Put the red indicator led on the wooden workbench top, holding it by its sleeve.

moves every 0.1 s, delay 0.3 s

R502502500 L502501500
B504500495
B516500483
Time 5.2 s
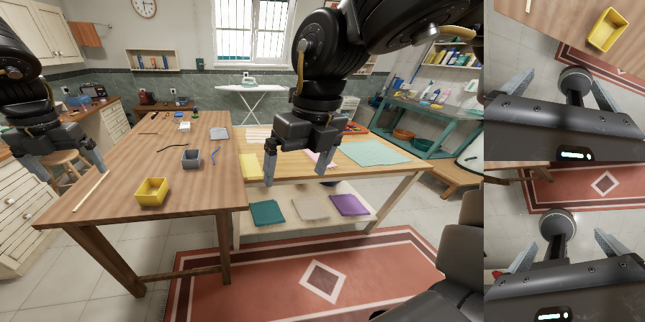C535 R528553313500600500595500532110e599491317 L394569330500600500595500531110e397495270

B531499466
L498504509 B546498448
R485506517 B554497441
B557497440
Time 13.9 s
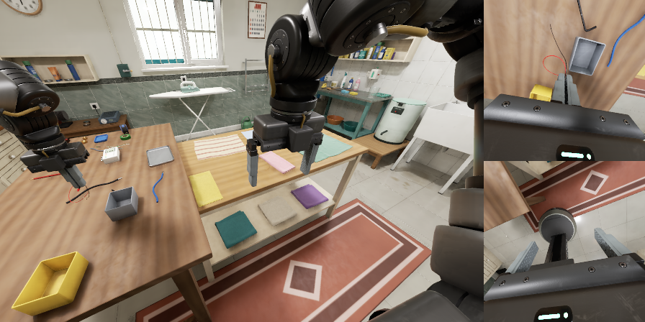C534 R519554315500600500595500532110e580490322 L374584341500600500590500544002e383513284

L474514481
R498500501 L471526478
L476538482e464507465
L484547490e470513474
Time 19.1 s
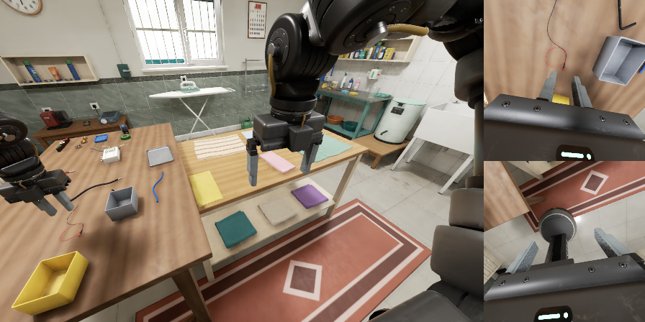C534 R519554315500600500595500532110e580489322 L361600329500600500590500544030e367521273

hold
hold
hold
hold
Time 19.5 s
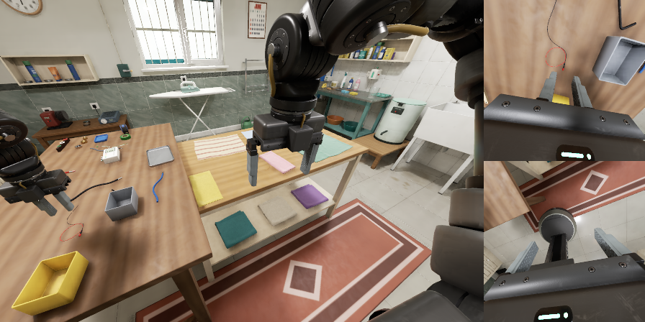C534 R519554315500600500595500532110e580489322 L361600329500600500590500544030e367521273

hold
hold
hold
hold
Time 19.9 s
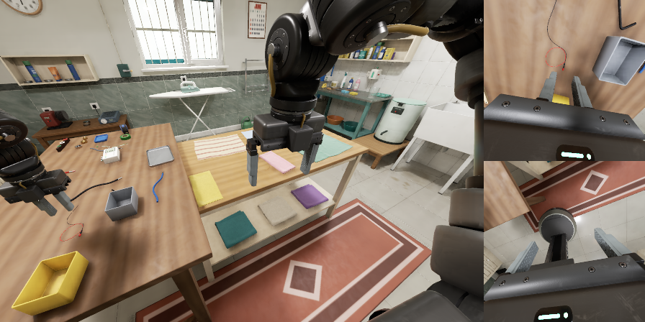C534 R519554315500600500595500532110e580489322 L361600329500600500590500544030e367521273

done
